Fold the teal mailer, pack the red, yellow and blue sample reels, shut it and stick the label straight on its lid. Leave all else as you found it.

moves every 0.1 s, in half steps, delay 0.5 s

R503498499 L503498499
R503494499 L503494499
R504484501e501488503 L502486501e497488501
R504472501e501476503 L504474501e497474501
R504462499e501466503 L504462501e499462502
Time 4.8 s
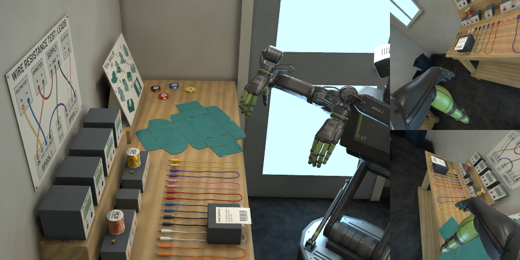C532 R564705633500600499431499427096t515488623i521606624m504606625r487607622l472604602e588705709 L611712561499600500568501573096t515512623i521394624m504394625r487393622l472396602e691679535

R503454499e500460500 L504454499e499458504
R503446499e499456497 L503446499e499456504
R504450501e499458497 L503450499e497458503
R504456501e500462500 L504458501e497458501
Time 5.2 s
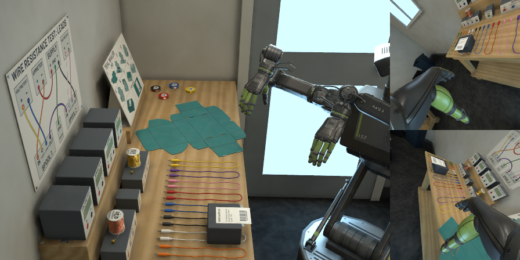C532 R564703633500600499431499427096t515488623i521606624m504606625r487607622l472604602e588704708 L611710561499600500568501573096t515512623i521394624m504394625r487393622l472396602e690678535

R502456501e501458503 L504456501e497456501
R503454499e501456503 L502454501e499456502
R504454499e502458501 L503456499e499458502
R504458499e501462503 L504460499e497460501
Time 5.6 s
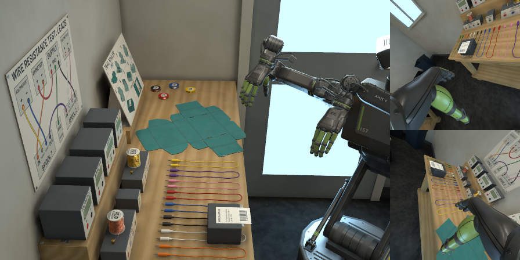C532 R564693633500600499432499427096t515488623i521606624m504606625r487607622l472604602e588695708 L611700561499600500568501573096t515512623i521394624m504394625r487393622l472396602e691669535

R504458499e500462500 L504458499e497460501
R502456501e500462500 L504456501e497458501
R502454501e501458503 L504454501e497456501
R504454501e501456503 L504454501e497456501
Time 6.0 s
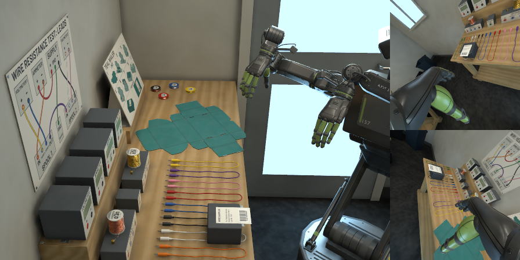C532 R564684633500600499432499427096t515488623i521606624m504606625r487607622l472604602e588686708 L611690561499600500568501573096t515512623i521394624m504394625r487393622l472396602e691660535

R504454499e501458503 L504456501e497456501
R504456499e501458503 L503458499e497456501
R504464499e502462505 L503464499e498460499
R504474501e502472505 L504474499e498472499
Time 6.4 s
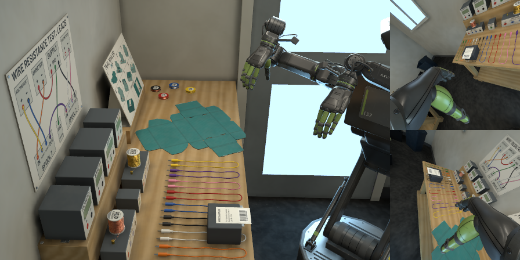C532 R564675633500600499432499427096t515488623i521606624m504606625r487607622l472604602e588677708 L611681561499600500568501573096t515512623i521394624m504394625r487393622l472396602e691651535

Le497486501
R504496501
hold
hold
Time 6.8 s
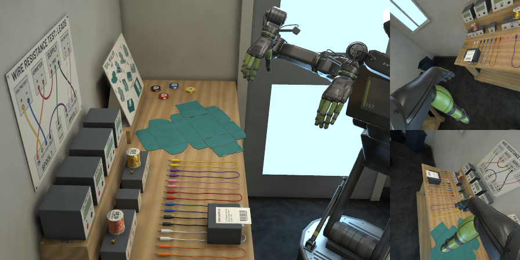C532 R564666633500600499431499427096t515488623i521606624m504606625r487607622l472604602e588667708 L611672561499600500568501573096t515512623i521394624m504394625r487393622l472396602e691641535

hold
L503496499
Li499500500m500504500
Li498500500m500524497r500516501l500505502
Li496500500m501550480r500544493l502529507
